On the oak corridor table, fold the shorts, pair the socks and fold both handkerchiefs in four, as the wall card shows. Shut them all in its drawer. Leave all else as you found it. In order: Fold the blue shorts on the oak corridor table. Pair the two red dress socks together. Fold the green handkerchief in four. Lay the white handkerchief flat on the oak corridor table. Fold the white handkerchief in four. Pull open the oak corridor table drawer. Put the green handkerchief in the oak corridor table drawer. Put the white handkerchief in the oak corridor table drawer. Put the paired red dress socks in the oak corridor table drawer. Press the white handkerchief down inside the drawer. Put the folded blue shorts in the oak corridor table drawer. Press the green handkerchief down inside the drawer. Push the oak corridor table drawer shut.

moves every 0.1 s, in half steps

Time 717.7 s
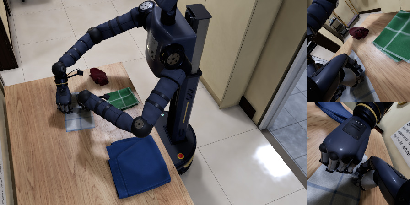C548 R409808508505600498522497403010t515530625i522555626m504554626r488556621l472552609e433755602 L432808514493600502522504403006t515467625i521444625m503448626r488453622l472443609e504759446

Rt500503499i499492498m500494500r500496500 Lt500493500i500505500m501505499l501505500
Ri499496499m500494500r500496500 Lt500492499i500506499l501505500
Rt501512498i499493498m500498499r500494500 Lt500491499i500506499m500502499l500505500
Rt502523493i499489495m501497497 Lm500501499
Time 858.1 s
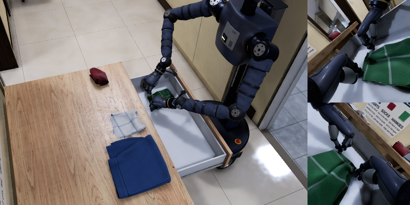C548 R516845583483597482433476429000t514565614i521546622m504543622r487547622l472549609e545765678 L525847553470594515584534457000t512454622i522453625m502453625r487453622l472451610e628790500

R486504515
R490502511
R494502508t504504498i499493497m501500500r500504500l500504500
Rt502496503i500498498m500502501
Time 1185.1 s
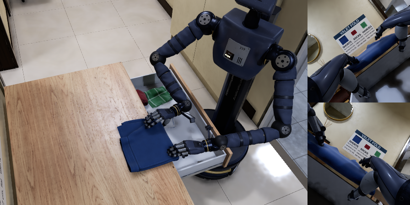C548 R521813486435562455449421465096t515488623i522606624m504606626r487607622l472605602e524773580 L550816451434574488573567513096t515512623i521403627m504394625r487393621l472397603e677785472

Li499503500
Li500503500
hold
Li500504501
Li500505501
hold
Li500506501
hold
Li499507502
hold
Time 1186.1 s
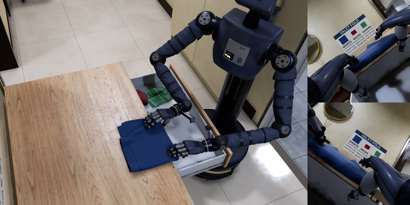C548 R521813486435562455449421465096t515488623i522606624m504606626r487607622l472605602e524773580 L550816451434574488573567513096t515512623i521402626m504394625r487393621l472397603e677785472

hold
hold
Li500505501
Li500504500
Li500503500
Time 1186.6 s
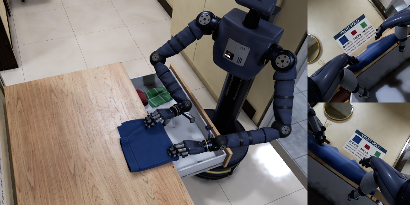C548 R521813486435562455449421465096t515488623i522606624m504606626r487607622l472605602e524773580 L550816451434574488573567513096t515512623i521402626m504394625r487393621l472397603e677785472

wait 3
Li500505501
hold
Li500506501
hold
Li499507502
Li499508502
Li499507501
Li500506501
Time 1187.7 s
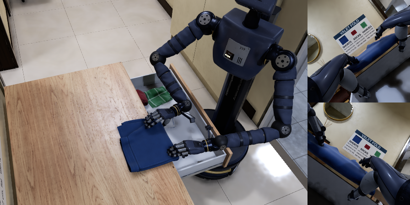C548 R521813486435562455449421465096t515488623i522606624m504606626r487607622l472605602e524773580 L550816451434574488573567513096t515512623i520403626m504394625r487393621l472397603e677785472

Li500505501
hold
Li500505501
hold
Li500504501
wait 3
Li500503500
hold
Li500502500
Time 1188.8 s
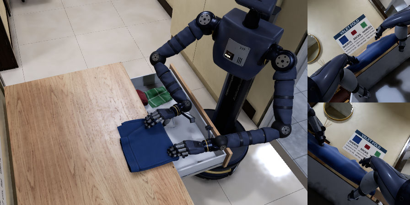C548 R521813486435562455449421465096t515488623i522606624m504606626r487607622l472605602e524773580 L550816451434574488573567513096t515512623i521402626m504394625r487393621l472397603e677785472

hold
Li499504501
hold
Li499505501
hold
Rt500506502i499495502m500498500r500498500l500498501 L499502498t500494502i500505502m500503500r500503500l500502501
R501498502t500511502i499490502m500495500r500495500l500496502 L496486498498498501500t500490502i500505501m500505500r500506500l500504502
R502496503t500509501l500497502 L491466502498498504500t500491501i501503499r500506500l500504502
R502496503i500495500m500496500r500496499 L479468496499500508500i501497498m500505500r500506500l500505502
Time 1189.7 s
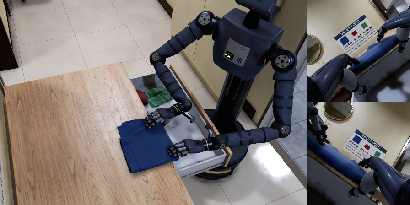C548 R521812486435562455449421465087t515498625i521597626m504602626r487602622l472601604e524773580 L549813451433573487572568513086t515503625i521407628m504398625r487398621l473403606e677786473

R502494503t500503500i500497500m500496500r500496500 L469484486498500514500t500497500i500495498m500505500r500506500l500505502
Rt500505500i500497500m500496500r500496500l500497501 L463498480496500515500t500496500i500501499m500505500r500506500l500505502
R501496502i500497500m500495500r500495500l500497502 L461504482496500515500t500495500m500505500r500506500l499506501
R501496502t500505500i500497500m500495500r500496500l500498501 L470500483497500512500m500505500r500506500l499504500
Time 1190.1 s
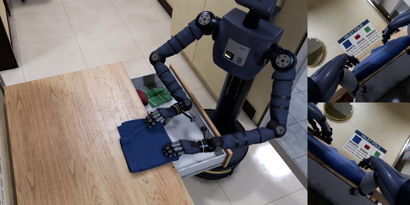C548 R521811487435562455449421465078t515502625i521593626m504597625r487597622l472599605e524773580 L541811448425565486564576511079t515498625i521406626m504404625r487406621l473412609e669785472

R501494502t500505500i500497500m500495500r500496500l500501500 L479498488499500508500t500496500i500504500m500505500r500506500
R504494502i500497500m500495500r500495500l500499500 L491496494499500506500t500496500i500505500m500505500r500506500
R504496502t500504500i500497500m500495500l500498501 Lt500496500m500505500r500506500l499497498
R504496502t500504500i500497500m500495500r500495500l500495502 L506498501t500496500i500504500m500505500r500506500l499497498
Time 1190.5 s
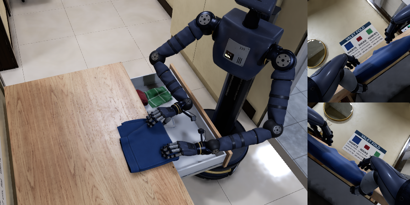C548 R522810487435562455449421465068t515507625i521589626m504591625r488591622l473596606e523773581 L539810447423562486561579511068t515494625i521411625m504410625r487413621l473417611e666784472

R504496502i500497500m500495500r500495500l500495502 L506496501t500496500i500505500m500505500r500505500l499493498
R504496502t500503500i500497500m500495500r500495500l500495502 L506496501t500496500m500505500r500505500l499492498
R502496503t500503500i500497500m500495500r500495500l500494501 L504496502t500496500i500505500m500505500r500505500
R502498503t500504500i501497500m500495500r500495500 L504496502t500496500i500505500m500505500r500505500
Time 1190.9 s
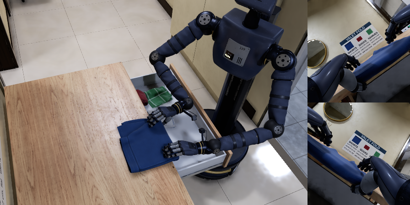C548 R523810488435562455449421465059t515511624i520586626m504584626r488585622l473588609e523773581 L540810447423562486561579511058t515489625i521416625m504416625r487420621l472411609e667785472

R504498505i501497500m500495500r500495500l500496500 L504496499t500496500i500505500m500505500r500505500
R505496504t499503500i500496500m500495500r500495500l500496500 L504498499t500496500i500505500m500505500r500505500
R504496502t499503500i500496500m500495500r500495500l500496500 L504498502t500496500i500505500m500505500r500505500
R504498502t500503500i500496500m500495500r500495500l500496500 L504498502t500496500i500505500m500505500r500505500
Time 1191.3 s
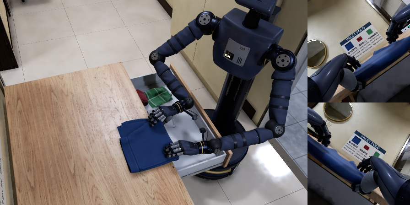C548 R523809488435562455449421465050t515515625i521581626m504578626r488579622l473582609e523773581 L540809447423562486561579511047t515485625i521423625m504423625r487426621l472409609e668785472

R504498502t500504500i500495500m500495500r500495500l500496500 L506496501t500496500i500505500m500505500r500504500
R504498502t500504500i500495500m500495500r500495500l500496500 L506498501t500496500i500505500m500505500r500504500
R504498502t500504500i500494500m500495500r500495500l500496500 L506498501t500496500i500505500m500505500r500504500
R505498504t500504500i500494500m500495500r500495500l500496500 L504498502t500496500i500505500m500505500r500504500
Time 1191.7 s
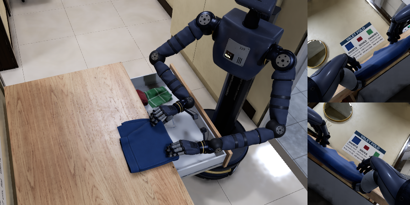C548 R524809489435562455449421465040t515519625i521575626m504572626r488573622l473577609e523773581 L541809447423562486561579511036t515480625i521429625m504429625r487431621l472409609e670785472

R504498505t500504500i500493500m500495500r500495500l500496500 L504498502t500496500i500505500m500505500r500504500
R502498503t500505500i500493500m500494500r500495500l500496500 L504498502t500496500i500505500m500505500r500504500
R504498502t500505500i500493500m500494500r500495500l500496500 L506498501t500495500i500506500m500505500r500504500
R505498504t500505500i500493500m500494500r500495500l500496500 L506498501t500495500i500506500m500505500r500504500
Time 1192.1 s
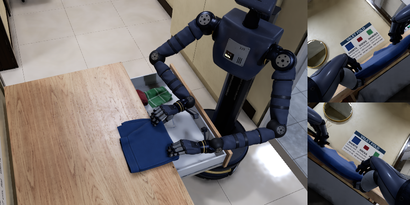C548 R525808489435562455449421465027t515524625i521567626m504565626r488567622l473572609e523773582 L542808447423562486561579511025t515475625i521436626m504435625r487436621l472409609e671785472

R505500504t500505500i500493500m500494500r500495500l500495500 L506498501t500495500i500506500m500505500r500504500
R504500502t500505500i500493500m500494500r500495500l500495500 L504498502t500495500i500506500m500505500r500505500
R504500502t500505500i500493500m500494500r500495500l500495500 L504500502t500495500i500506500m500505500r500505500
R505498504t500505499i500493499m500494499r500495500l500495500 L506500501t500495500i500506500m500506500r500505500
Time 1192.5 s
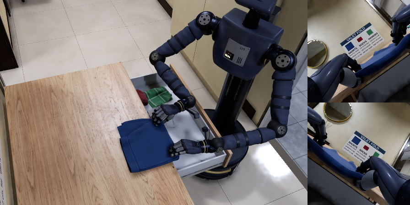C548 R526808490435562455449421465014t515530625i521558626m504558626r488560622l472566609e524773582 L543808448423562486561579511013t515470625i521442626m504441626r487441622l472409609e672785472

Rt500506499i500492499m500494499r500495500l500494500 L506500501t500495500i500507500m500506500r500505500
R505500504t500506500i500492499m500493499r500495500l500494500 L506500501t500494500i500508499m500506500r500505500
R505500504r500494500l500494500 L506500501t499493499i500510497m500507499r500505500
R505500504t500501500i499492498m500493499r500494500l500494500 L506502501t499495499m500508499r500506500
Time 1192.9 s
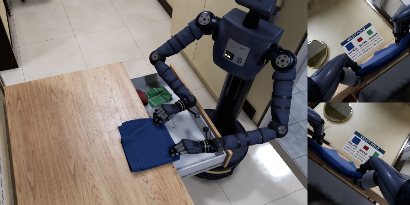C548 R527808490435561455449421465008t515531626i522554627m504554627r488554622l472559610e524774582 L544808448422561486561579511008t515469626i521446627m504446627r487447622l472409609e673785472

R504500502t500508498i499494498m500496498r500493500l500493500 L506502501t500492498i499507498m500504498r500506500
Rt501521493i499488495m500493496l500492500 Lt501479493i498513495m500506496l501501500
Rt503534487i498483493m501491495 Lt503467487i498519492m501509494r500503499
Rt504538483i497480491m501489494r500498499 Lt504462483i498522490m501511494l501502501
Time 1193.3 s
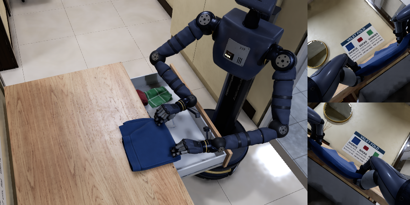C548 R527808491435561455449421465005t516531625i522550626m504552626r487548623l472550610e524774582 L545807448422561486560579511005t515467625i520447626m504447626r487451623l472411609e673785472

Ll500502501
Rt503537483i496481491 Lt505465484
Ll500501500
Rt503537483i496479490m502488494 Ll501499500
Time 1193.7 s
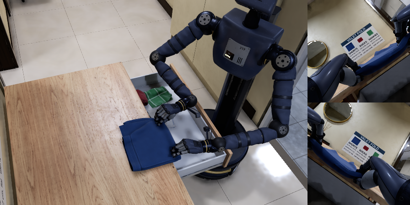C548 R528807491435561455449421466004t516533625i522552626m503553626r487548622l472549610e524774582 L545807448422561486560579511004t515465625i521447626m505447627r487451623l472412610e674785472

hold
hold
R508504504 L510506503
R519504508e504502495 L520506507
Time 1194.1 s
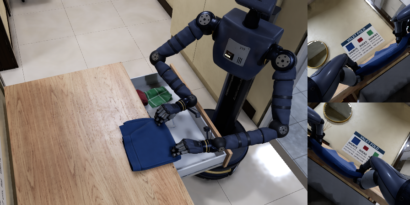C548 R528807491435561455449421466004t516534625i523552626m505553626r487548622l472549610e524774582 L546807448422561486560579511004t515465625i521447626m505447627r487451623l472412610e674786473

R530506513503500498500t503536484 L530508510502498496500
R534508512505500496500 L536508511501498494500
R535514514505500494500 L537514512501500492500
R532520513504500492500 L534520512503500490500
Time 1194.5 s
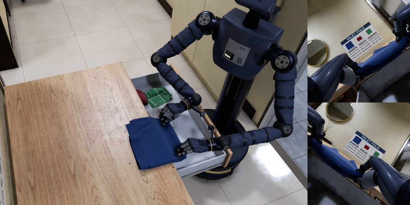C548 R535810494437564457447423463004t517534625i523552626m505553627r487548622l472549610e526776581 L553810451425564486563577512003t515465625i521447626m505447627r487451622l472412610e681787475

R530526513506500491500i496478490 L528526511502500489500
R526528511507500490500 L526528511502500489500
R524530509510500487500e510510497 L524530509504500485500
R522530509510500487500e508508497 L523530508504500485500
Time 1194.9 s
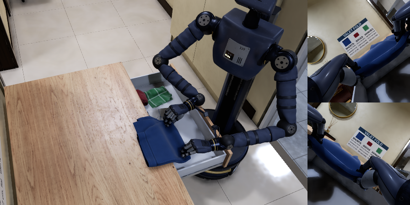C548 R541816496442571460441430460003t516534625i522552626m505553627r487548622l472549610e529779581 L559816453431571487570570513003t515465625i521447626m505447627r487451622l472412610e686787476

R519530508509500488500e507508500 L519528506504500485500
R515528506509500488500 L514528505502500486500
R509522506506500491500 L510520503502500489500
R505516504504500495500 L506514501
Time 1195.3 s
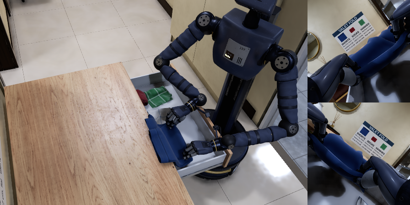C548 R545822497448578464436437456003t516534625i522552626m505553626r487548622l472549610e530781581 L562822454438578488577563514003t515465625i521447626m505447627r487451622l472412610e688787476

R501508502502500496500 L503506500500500497500
hold
hold
hold
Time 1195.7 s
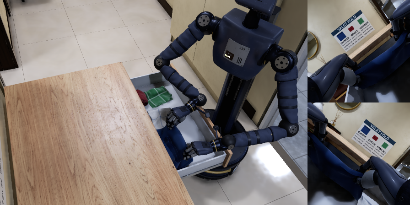C548 R545823497450579465435439455003t516534625i522552626m505553626r487548622l472549610e531781582 L563823455439579489577562514003t515465625i521447626m505447627r487451622l472412610e688787476

hold
hold
hold
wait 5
R501492502500500503500 L502490499500500503500
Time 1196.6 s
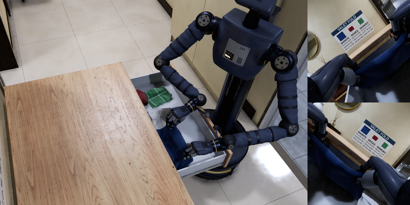C548 R545823497450579465435439455003t516534625i522552626m505553626r487548622l472549610e530781582 L563823455439579489577562514003t515465625i521447626m505447627r487451622l472412610e688787476

R501482502496500505500 L502482499499500506500
R502472503496500508500 L503474500498500507500
R502468503494500509500 L503468500497500510500
R501466502494500509500 L504466499497500510500
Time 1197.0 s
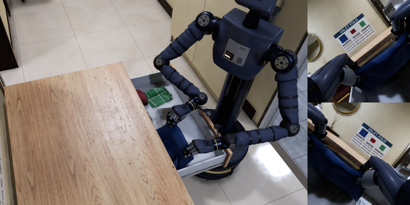C548 R545818498446575463438434457003t516534625i522552626m505553626r487548622l472549610e530781581 L563818455435575488574566514003t515465625i521447626m505447627r487451622l472412610e689787476

R501466502494500509500 L503466500498500511500
R502468503495500506500e502504506 L503468500499500508500
R502474503495500506500e506508511 L503472500498500507500
R501480502496500505500e507508510 L503478500499500506500
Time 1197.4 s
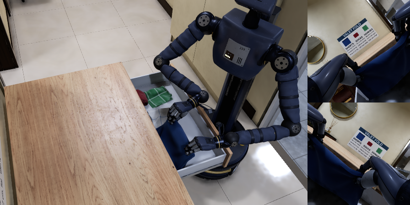C548 R545811498442571460442429460003t516534625i522552626m505553626r487548622l472549610e530781582 L563811455431571487570570513003t515465625i521447626m505447627r487451622l472412610e691786477

R501486502e506508508 L503486500499500506500
R501492502
R500496500498500501500 L500498500
hold
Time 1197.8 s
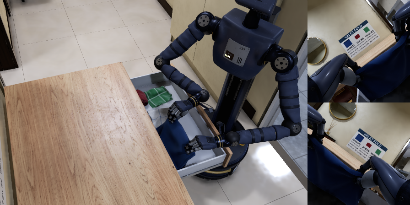C548 R546809498441570459443428461003t516534625i522552626m505553627r487548622l472549610e531782583 L563810455429569487568572513003t515465625i521447626m505447627r487451622l472412610e692787477

hold
R501500502
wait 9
R502508503503500498500 L506506501502500496500
R508516504505500494500e513514510 L510516503501500492500
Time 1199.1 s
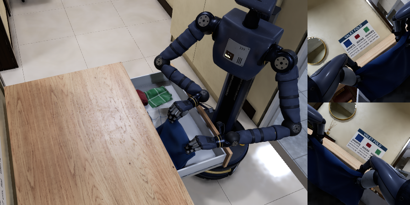C548 R546810498442570459442429460003t516534625i522552626m505553627r487548622l472549610e531782583 L564810455430570487569571513003t515465625i521447626m505447627r487451622l472412610e692786477

R512524506507500490500e522524519 L512524506500500487500
R513530508509500488500 L515530506502500486500
R515532506509500488500 L515532506504500485500
R515532506510500487500 L515532504502500483500
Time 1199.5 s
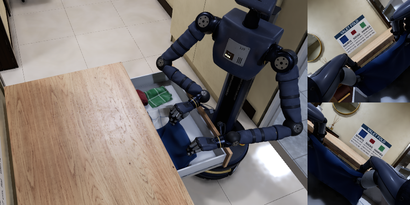C548 R549816499447577464437436456003t516534625i522552626m505553626r487548622l472549610e535786586 L567816456437577489576564514003t515465625i521447626m505447627r487451622l472412610e693786477

R515534506509500486500 L515532504502500483500
R515534506509500486500 L515532506502500483500
R516534508511500484500 L515534506504500482500
R515532506511500484500 L514534505504500482500
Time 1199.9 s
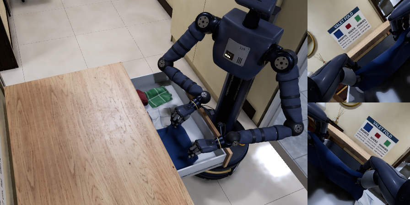C548 R552824500456584469430446452003t516534625i522552626m505553626r487548622l472549610e537788587 L570824458447584490583554515003t515465625i521447626m505447627r487451622l472412610e694785476

R512532506509500486500 L514534505504500482500
R513534508510500487500e506504501 L514532505502500483500
R516532508512500486500e506504498 L516530505502500483500
R518530507511500484500e507506500 L518530507502500483500
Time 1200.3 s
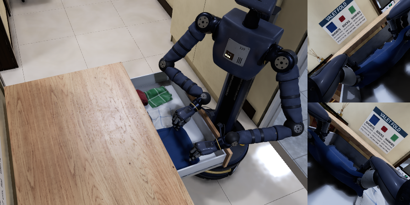C548 R556831502465591476425458449003t516534625i522552626m505552626r487548622l472549610e539790588 L573831459458591493589542516003t515465625i521447626m505447627r487451622l472412610e693784475

R519532508509500486500e510506503 L519530506502500483500
R520530510510500487500e510506503 L520530507502500483500
R521528512510500487500e511508502 L522526509502500483500
R524524512510500487500e510508503 L524524509502500483500
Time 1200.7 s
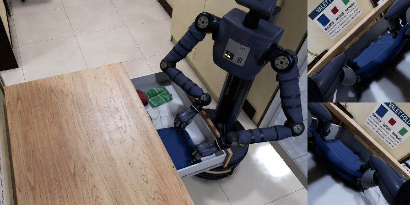C548 R560838504474595482422469446003t516534625i522552626m505552626r487548622l472549610e541791588 L578838461469595495594531517003t515465625i521447626m505447626r487451622l472412610e693784474

R524520512509500488500e508506501 L524520509502500486500
R521516512507500490500 L522516509502500489500
R517512510507500492500 L519512508500500490500
R513506508504500495500 L515508504501500492500
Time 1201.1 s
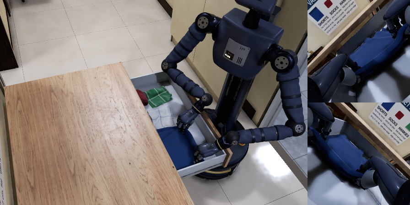C548 R565841506482597487420478445003t516534625i522552626m505552626r487548622l472549610e543792588 L583841463478597496596523517003t515465625i521447626m505447626r487451622l472412610e695783474

R506504505 L508504501
R502502503502500499500
hold
hold
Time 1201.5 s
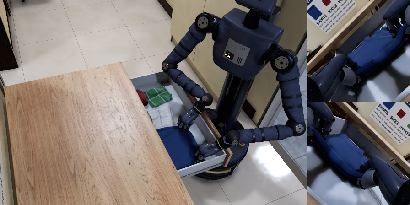C548 R566842506483598488419479445003t516534625i522552626m505552626r487548622l472549610e543793588 L584842463479598496596521517003t515465625i521447626m505447626r487451622l472412610e695783474

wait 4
R502500503502500499500t502531487i498483493m499492496r500503500l499503501 L504502499t503471487i499518493m500507496r500498500
R505500504t500509497i500505501m498509500r499515502l497514503 L507502502500500497500t501492496i500495500m499491499r497483503l501499500
R505500504504498495500t499482500i501526501m499523500r499531502l500527502 L507500502501500494500t500518500i502474501m499478500r499468501l501500500
R504500505505498494500t499473499i501530500m500527500r500530500l501531499 L506498501501500492500t500528500i504470500m500468500r499468500l501498499
